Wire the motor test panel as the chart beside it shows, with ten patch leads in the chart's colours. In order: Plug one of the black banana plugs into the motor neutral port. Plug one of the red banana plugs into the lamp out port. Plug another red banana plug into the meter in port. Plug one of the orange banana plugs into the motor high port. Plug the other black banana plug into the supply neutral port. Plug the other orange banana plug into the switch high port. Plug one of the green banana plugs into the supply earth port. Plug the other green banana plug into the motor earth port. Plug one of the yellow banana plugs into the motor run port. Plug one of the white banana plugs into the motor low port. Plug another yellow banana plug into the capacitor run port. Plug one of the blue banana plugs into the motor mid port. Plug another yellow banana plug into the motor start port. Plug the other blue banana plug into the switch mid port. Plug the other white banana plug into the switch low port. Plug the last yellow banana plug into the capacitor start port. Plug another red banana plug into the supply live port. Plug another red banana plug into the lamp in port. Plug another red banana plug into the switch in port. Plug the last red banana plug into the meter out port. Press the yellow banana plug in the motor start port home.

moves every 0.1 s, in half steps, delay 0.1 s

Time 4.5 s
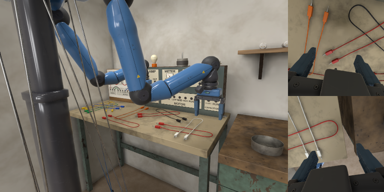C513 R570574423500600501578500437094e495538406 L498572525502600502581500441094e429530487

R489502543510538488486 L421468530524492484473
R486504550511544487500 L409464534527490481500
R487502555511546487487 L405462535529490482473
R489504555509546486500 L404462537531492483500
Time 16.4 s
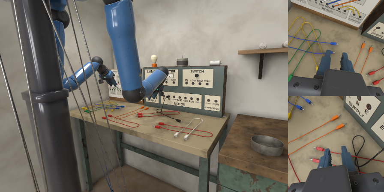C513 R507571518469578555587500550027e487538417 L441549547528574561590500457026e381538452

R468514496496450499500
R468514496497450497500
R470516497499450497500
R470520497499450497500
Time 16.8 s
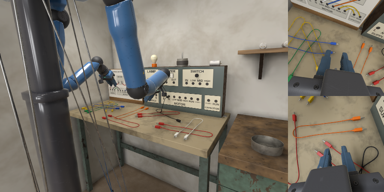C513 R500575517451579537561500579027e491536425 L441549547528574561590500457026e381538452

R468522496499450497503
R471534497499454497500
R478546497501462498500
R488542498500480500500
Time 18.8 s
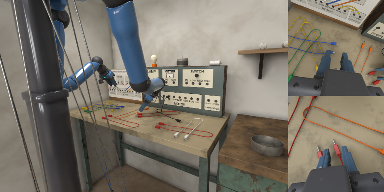C513 R489592517442581510516500599030e493532438 L441549547528574561590500457026e381538452

R495520503501500498470
R500510500
hold
hold
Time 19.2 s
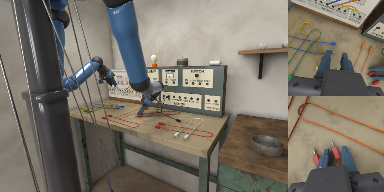C513 R487598517442581509516500599030e493531439 L441549547528574561590500457026e381538452

hold
hold
R500498500
R500486500
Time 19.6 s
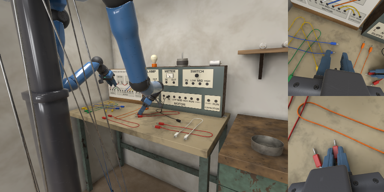C513 R487598517442581510516500599012e493531439 L441549547528574561590500457026e381538452

R500470500
R500446500500504500500
R503426503499512502500
R508426509499528502500
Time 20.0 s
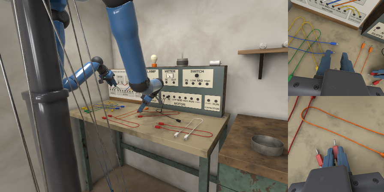C513 R487591517443581510517499598012e492532437 L441549547528574561590500457026e381538452

R512434514500544500500
R514446517500550500500
R515458519499552502500
R515462519499552502500
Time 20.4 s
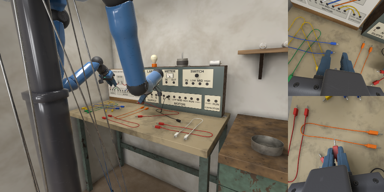C513 R489576520448581526545500589012e490535430 L441549547528574561590500457026e381538452

R515462518500552500500
R514462517502552501500
R514464517502552501500
R514462517500552500500
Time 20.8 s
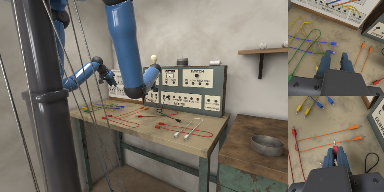C513 R493568524462581545577500564012e487537424 L441549547528574561590500457026e381538452

R515462518500550500500
R515462518500552500500
R515462518500552500500
R514462517500552500500
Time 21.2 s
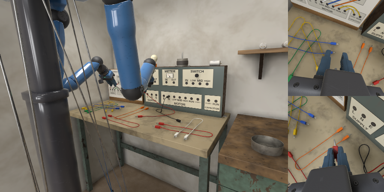C513 R496559528483581556596500529012e485538422 L441549547528574561590500457026e381538452

R514464517500552500500
R515464518500552500500
R515462519500552500500
R515462519500552500500
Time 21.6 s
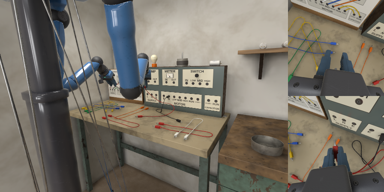C513 R500551532507581558599500489012e483537426 L441549547528574561590500457026e381538452

R518464523500552500500
R526472531500550500500
R533486542500544500500
R535504547500526500500
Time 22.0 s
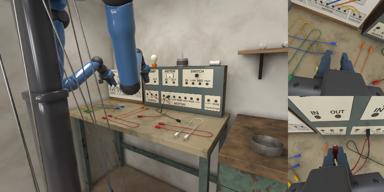C513 R504543537529581551587500451012e482533437 L440549547528574561590500457026e381538452

R534520544500510500500
R527520534
R517512520
R508504509
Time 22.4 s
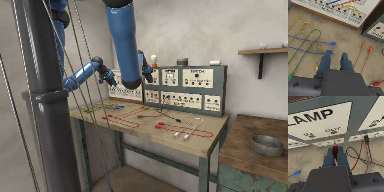C513 R511546547535581547580500440012e483529446 L441549547528574561590500457026e381538452

hold
R498500499
hold
hold
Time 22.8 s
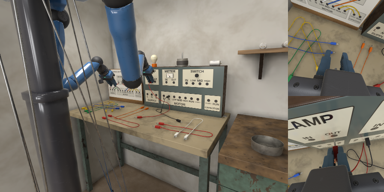C513 R512547548535581547580500440012e484529446 L440549547528574561590500457026e381538452

hold
R504500501499500502500
R509500505
R513500512
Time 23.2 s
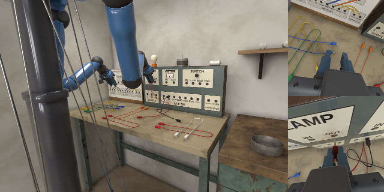C513 R512547548535581547580500441012e484528447 L441549547528574561590500457026e381538452

R514500517
R514498517
R515500519
R517500520
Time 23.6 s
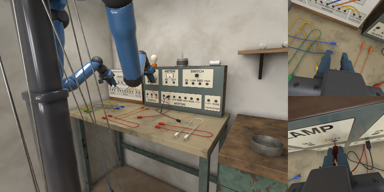C513 R515547551534581547580500441012e485527450 L440549547528574561590500457026e381538452

R517500520
R519500525
R523502528
hold
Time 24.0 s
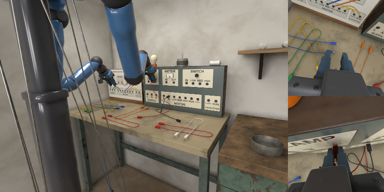C513 R517547553534582546580500441012e486525453 L440549546529574561590500457026e381538452

R517502520
R510502509
R502502501
R501500498
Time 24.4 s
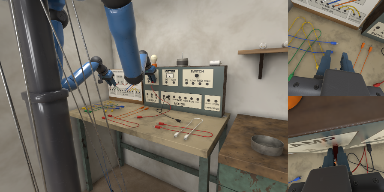C513 R517547553534582546580500440012e486525452 L440549546529574561590500457026e381538452

hold
R502500501
hold
R502500501500500500515
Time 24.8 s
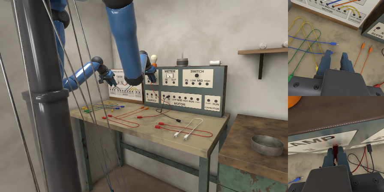C513 R517547553534582547580500441012e486526451 L441549547528574561590500457026e381538452

hold
hold
hold
R499500497
